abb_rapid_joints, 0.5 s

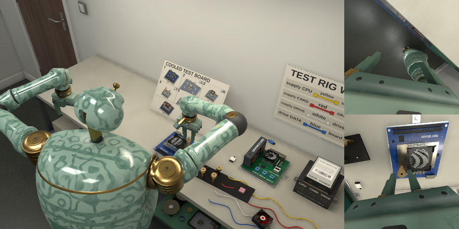R joints 112 40 -116 99 123 -85 95, 507 -212 943, 0 0 -100, 26 97 0, 32. L joints 104 73 -80 121 146 -129 95, 396 340 1064, 0 0 -100, 0 -100 0, 110. Torso joints 308. Base. Camera -532 -437 1981, 73 22 -64, 27 -96 -2
T_ROB_R: MoveAbsJ [112.4,39.7,-116.0,98.5,123.2,-85.4,94.9], vmax, fine, tool0;
T_ROB_R: g_MoveTo 32.3;
T_ROB_L: MoveAbsJ [104.1,72.9,-79.7,120.5,146.1,-128.9,95.0], vmax, fine, tool0;
T_ROB_L: g_MoveTo 110.0;
Set_torso [307.9];
Set_base [0.0,0.0,0.0];

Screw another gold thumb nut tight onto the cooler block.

T_ROB_R: MoveAbsJ [107.4,46.2,-104.7,104.2,123.4,-96.9,36.9], vmax, fine, tool0;
T_ROB_R: g_MoveTo 34.4;
T_ROB_L: MoveAbsJ [104.2,72.9,-79.7,120.6,146.2,-128.9,95.1], vmax, fine, tool0;
